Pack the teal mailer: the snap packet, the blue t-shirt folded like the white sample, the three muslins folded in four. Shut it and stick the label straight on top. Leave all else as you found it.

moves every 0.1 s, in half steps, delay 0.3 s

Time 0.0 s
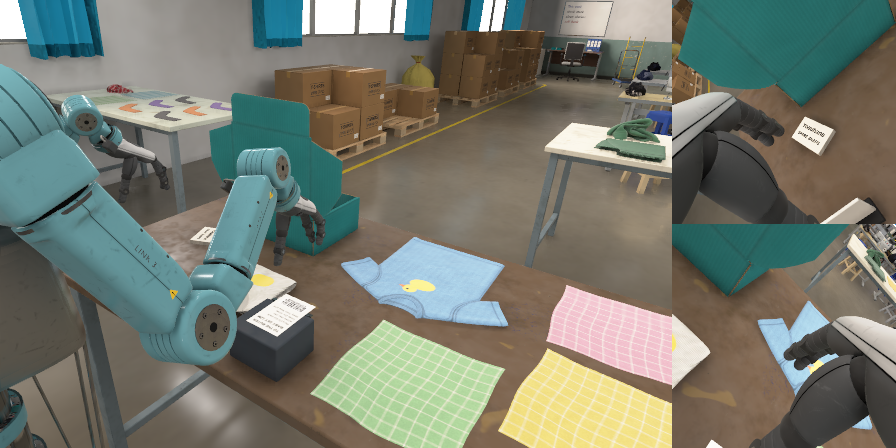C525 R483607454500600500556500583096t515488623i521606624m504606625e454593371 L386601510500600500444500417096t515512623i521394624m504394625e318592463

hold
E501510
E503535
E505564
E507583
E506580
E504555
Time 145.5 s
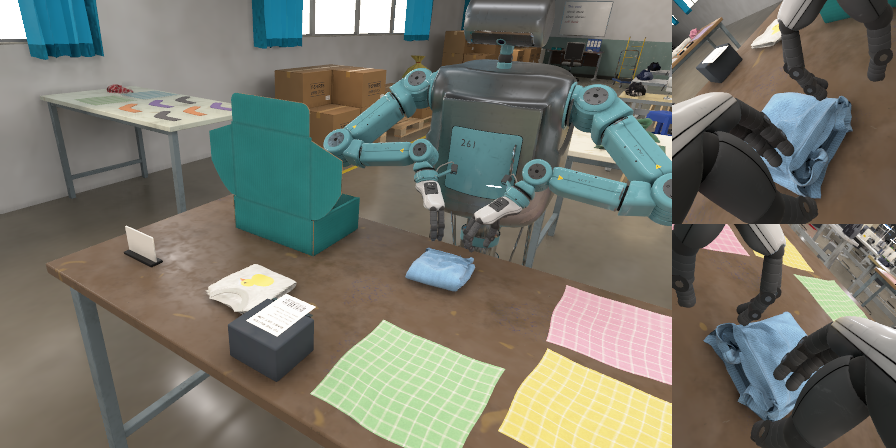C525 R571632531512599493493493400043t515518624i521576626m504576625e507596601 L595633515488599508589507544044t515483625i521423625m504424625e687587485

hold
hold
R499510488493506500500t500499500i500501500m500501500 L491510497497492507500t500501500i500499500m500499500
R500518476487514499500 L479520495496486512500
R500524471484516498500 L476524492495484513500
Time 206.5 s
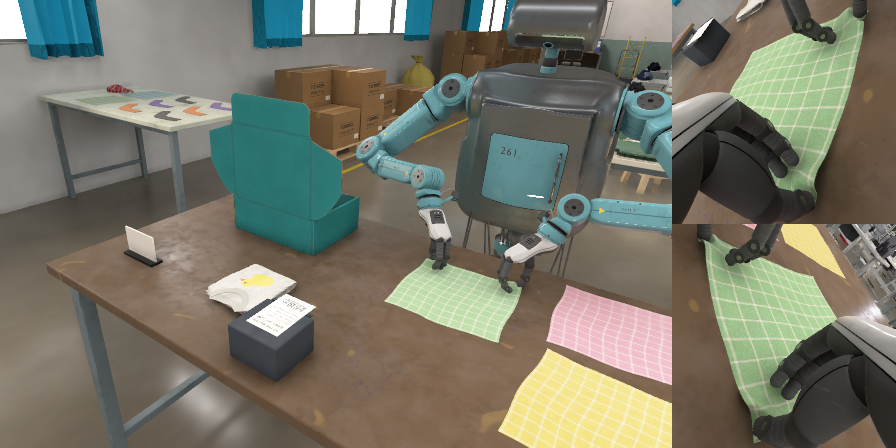C525 R570646514500600498511498401028t515522625i521566625m504564625e533601604 L611646488499600500596501528023t515476625i521437626m504439626e701587465

Rt500506500i500495500m500495500 Lt500493499i500506499m500506499
Rt500506500i500495500m500495500 Lt500493500i500506500m500506500
Rt500507500i500495500m500495500 Lm500505500
Rt500507500i500495500m500495500 Lt500495500i500505500m500505500
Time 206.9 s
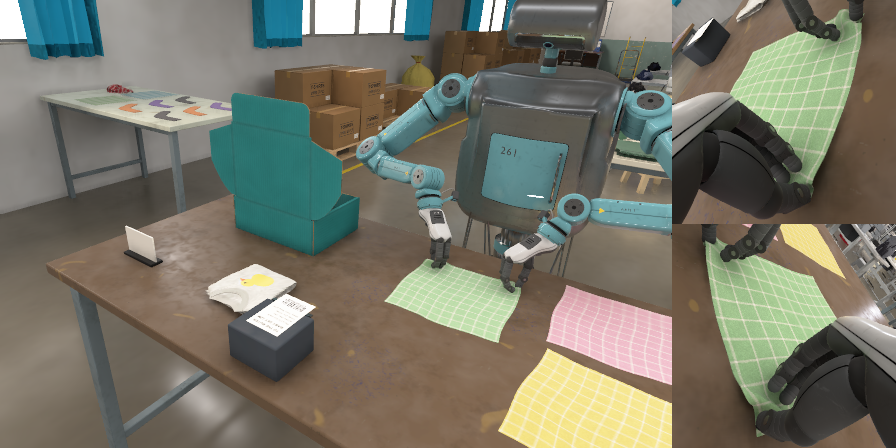C525 R570646514500600497511497401016t515528625i521560625m504558625e533601604 L611646488499600500596501528009t515469625i521445625m504446626e701587465

Rt501507500i500495500m500495500 Lt500493499i500505498
Rt501507500i500494500m500494500 Lt500493499
Rt500508499i500494499 Lt500493499
Rt500509499i500494498 Lt500492499
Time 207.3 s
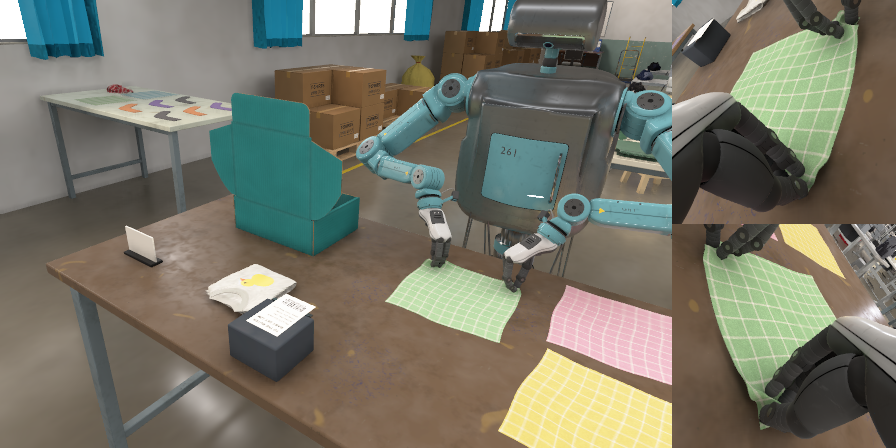C525 R570646514500600497511497401004t515534625i521554626m504552626e533601604 L611646488498600500596502528000t515464625i521450626m504452626e701587465

Rt501510497m500496498 Lt500492499
Rt501516495i499491497m500494497 Lt500491499
Rt502523491i498487494m501491495 Li500501500m500502499
Rt502524491i498486494 Lt501487496i499505498m500504498
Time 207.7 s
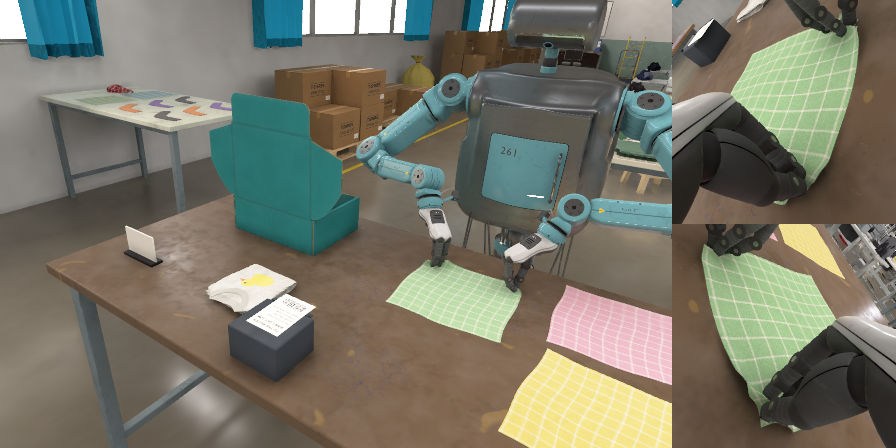C525 R570646514500600497511497401000t515537626i522551626m504549627e533601604 L611646488498600500596502528000t515462626i521454624m504452626e701587465

Lt502481492i499510495m501507496
Lt503476491i498513494m501508496
hold
hold
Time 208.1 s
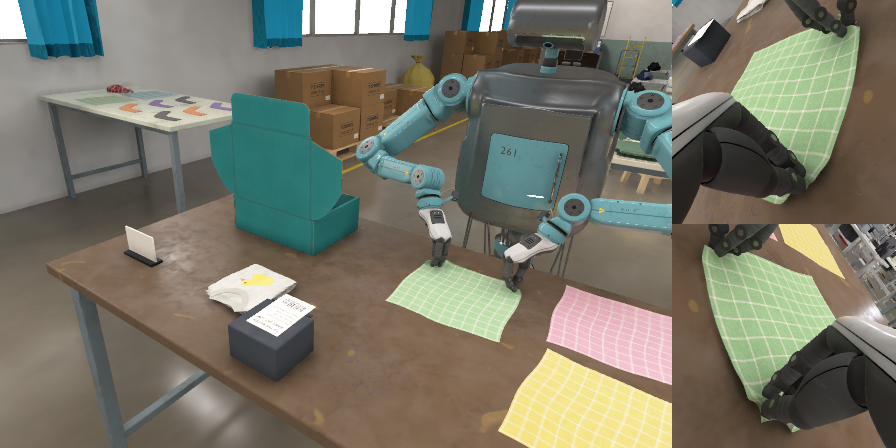C525 R570646514500600497511497401000t516539625i523551626m504549626e533601604 L611646488498600500596502528000t514459626i521452625m504453626e701587465

hold
R500504500 L502500499
R499494498 L501492497
R497482495 L497480495
R493464490 L493464490
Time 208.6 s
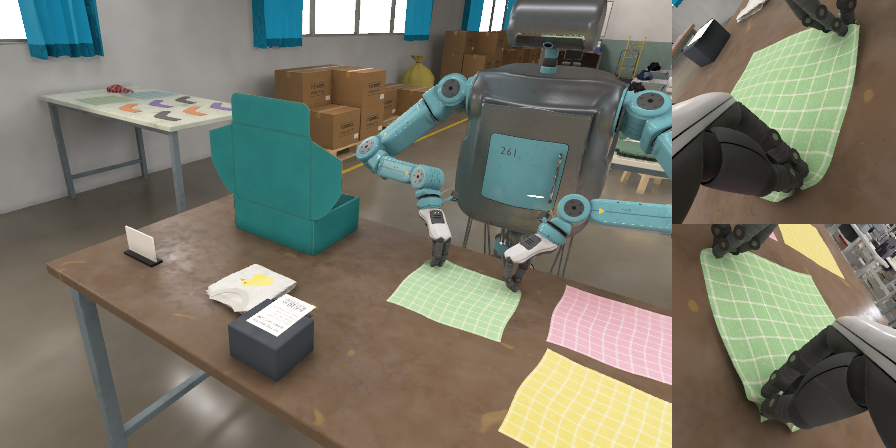C525 R570646514500600497511497401000t516539625i524551626m505549626e533601604 L611646488498600500596502528000t515455625i525453625m505454625e701587465

R492454488 L491454487
R490456485 L489456483i495512494
R490464485 L489464483
R490468485 L489466483t500502500i497499500m499495500
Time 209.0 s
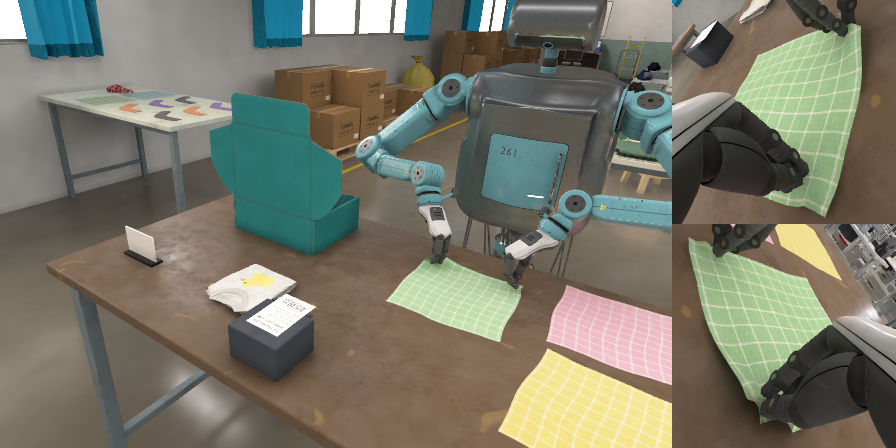C525 R569642513500600497511497401000t516539625i524551626m505548626e532600603 L610642487498600500596502528000t515454624i525452625m505454625e701586464

R490470485 L490470485i498499500
R493480490 L494482492i498500500
Lt501496499i499504499m500499500
Lt501496499
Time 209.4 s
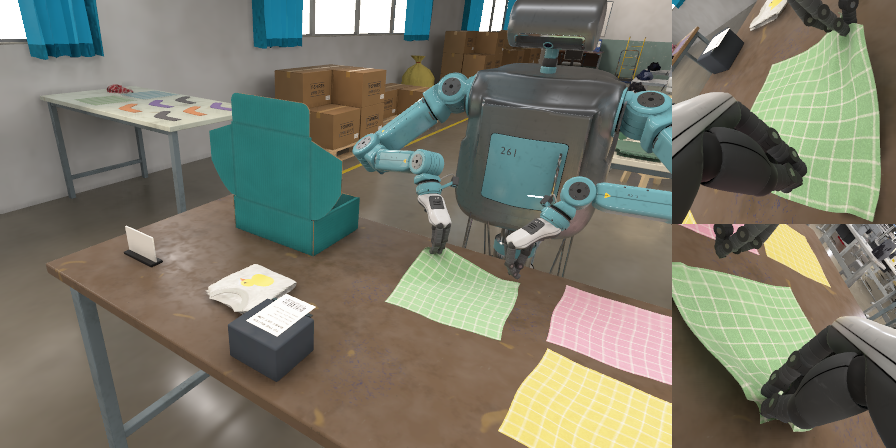C525 R567634510500600497511497401000t516539625i524551626m505548626e530598599 L608634483498600500596502528000t515455625i523450625m504454625e700581461

L500500500t501499499i499503499
Lt501501499i499501499m500499500
hold
Lt501498499
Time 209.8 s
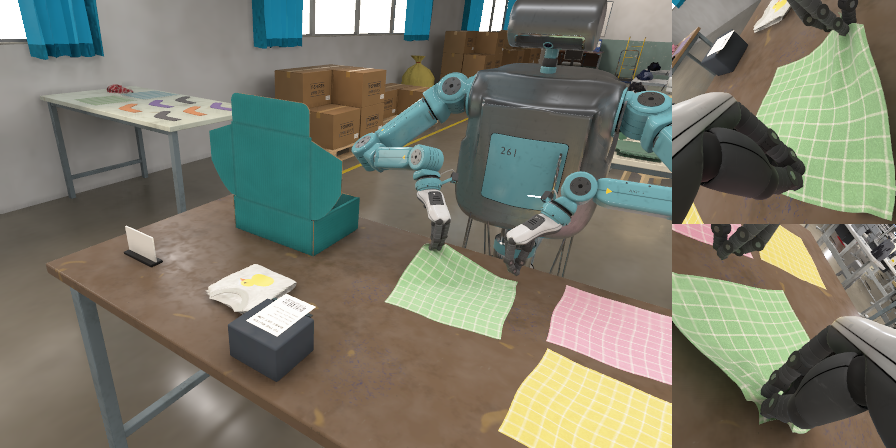C525 R566631509500600497511497401000t516539625i524551626m505548626e529597597 L607631482498600500596502528000t514456625i522449626m504451625e699580461

R502502499 Lt501496499i501499500m500501500
Li501499500
hold
Lt502498499i500497501
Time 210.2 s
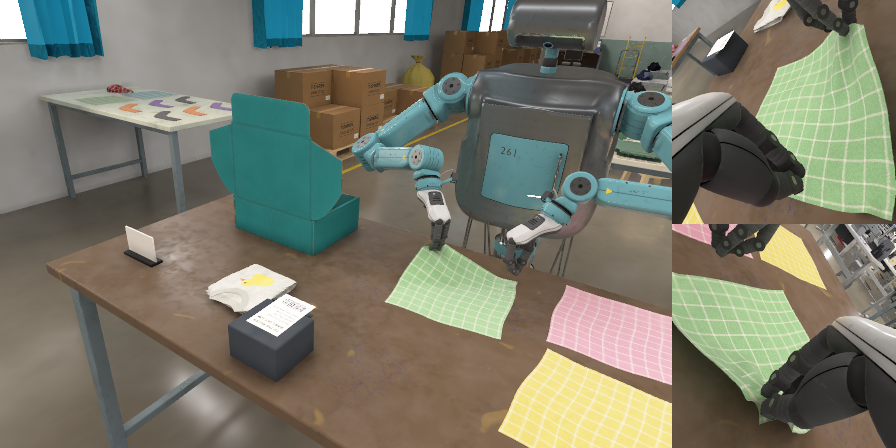C525 R566631509500600497511497401000t516539625i524551626m505548626e529597597 L607631482498600500596502528000t513459624i521452625m504450625e699580461

Lm501500500
hold
Lt501496499i500499500m500501500
Lt501495498i500500499m500501499
Lt501496499
L499506506497500499500t501505501i502487503m500492501
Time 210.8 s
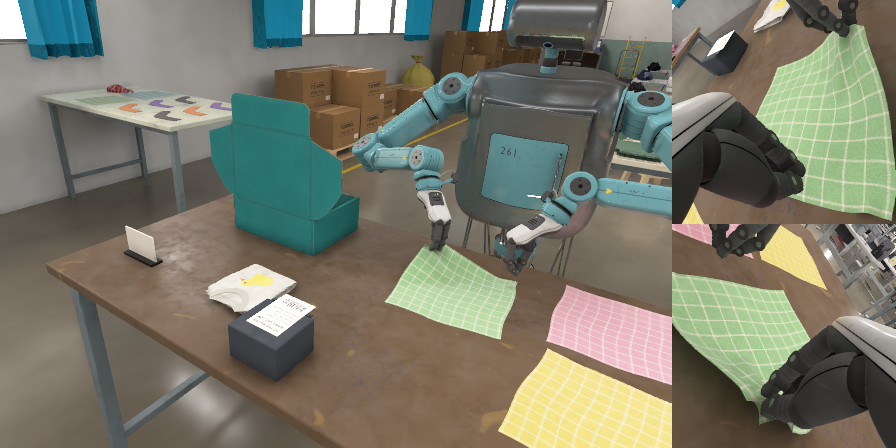C525 R566632509500600497511497401000t516539625i524551626m505548626e529597597 L607631482498600500596502528000t513459624i521451625m504450626e699580461

L499510513t501521501i503474503m500480502
L498512516497500499500t501531500i503467501m500469501
L498512516497500499500t501528499i499474499m500477499
L498512516496500498500i498484498m500484499
L498512516t501507499m500493499
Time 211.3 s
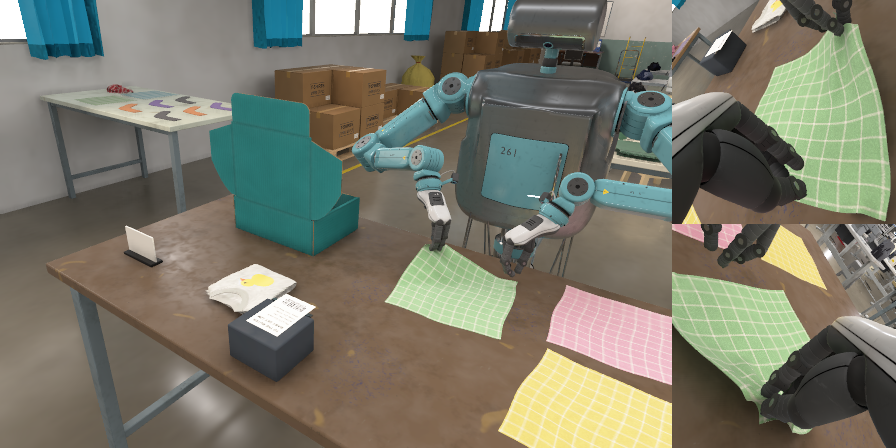C525 R566632509500600497511497401000t516539625i524551626m505548626e529597597 L607633484499600498596502528018t514470625i523436628m504438627e699581461

L498514516497500499500t500502500e488508503
L498514516496500501500i500499499
L498512511i500500499
L500512507t501499500i499501499
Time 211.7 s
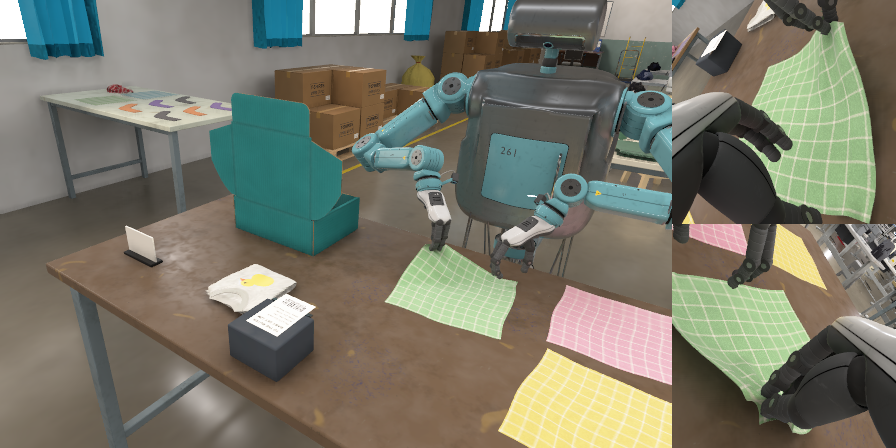C525 R566632509500600497511497401000t516539625i524551626m505548626e529597597 L607635487500600496596501528060t515492624i522415626m504417626e696584462

L499510506
L499510506
L499512506
L502512506
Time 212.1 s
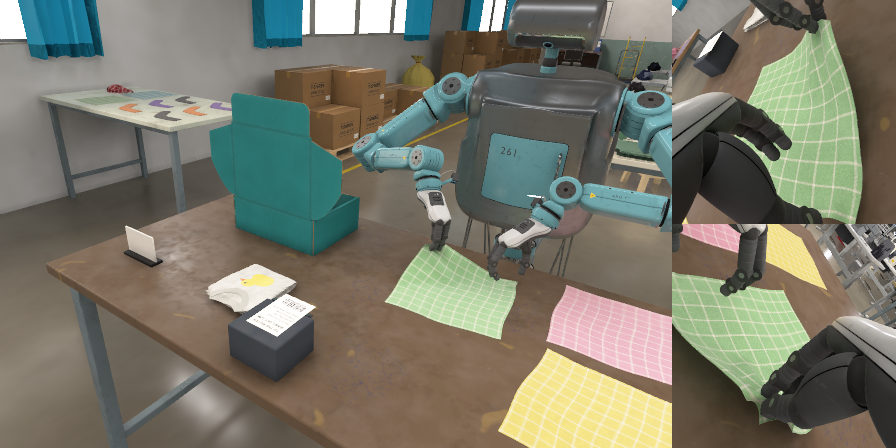C525 R566632509500600497511497401000t516539625i524551626m505548626e529597597 L607638489499600494596502528061t515492624i521416625m504416625e695585463

L501512504
L501512504
L499512506
L500512507
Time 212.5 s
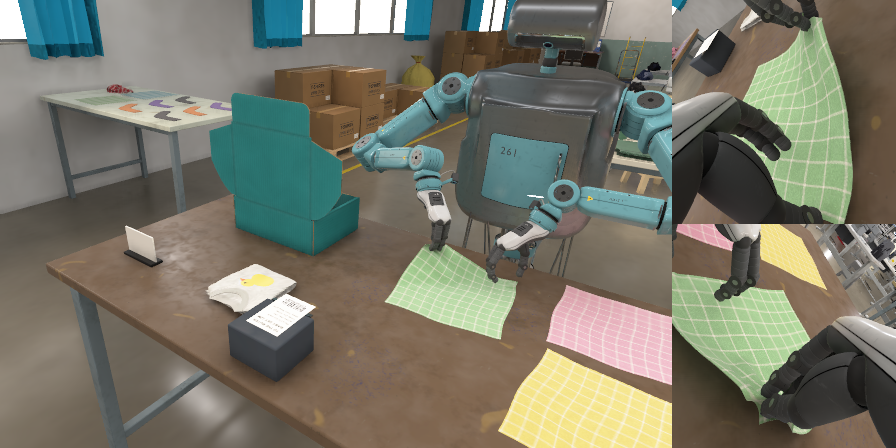C525 R566632509500600497511497401000t516539625i524551626m505548626e529597597 L606640490499600494596502528060t515491624i521416625m504416625e695587464

L501512504
L501512502
L500512500
L500514500
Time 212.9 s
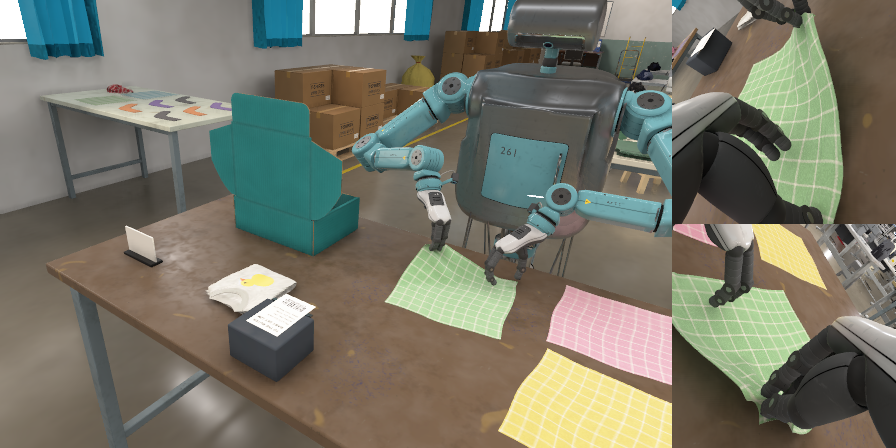C525 R566632509500600497511497401000t516539625i524551626m505548626e529597597 L606643491500600494596502528060t515491624i521416625m504416625e694589465

L500512500
L500510500
hold
L500502500
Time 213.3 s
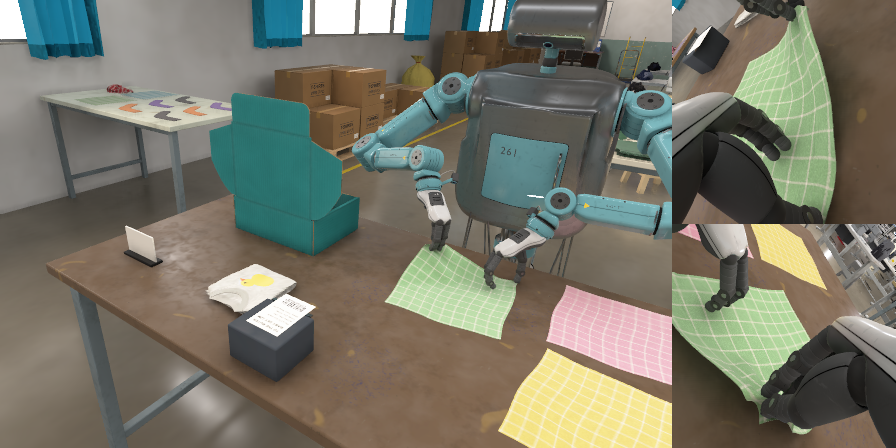C525 R566632509500600497511497401000t516539625i524551626m505548626e529597597 L607646491500600494596502528060t515491624i521416625m504416625e695590466

hold
Lt500499501
Lt500496501i500503500m500503500
Lt500494500i500505500m500505500
Lt500495500i500505500m500505500
L499504498i500505500m500505500
Lt500495500i500505500m500505500
